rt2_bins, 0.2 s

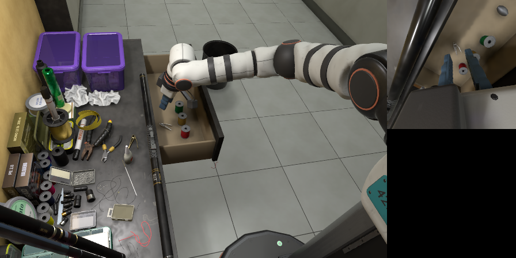R 341 -561 696, 19 -17 -97, -64 -77 1, 29. Camera 446 64 1344, -21 -61 -77, -97 21 10

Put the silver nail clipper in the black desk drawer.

0 131 128 152 136 139 109 179
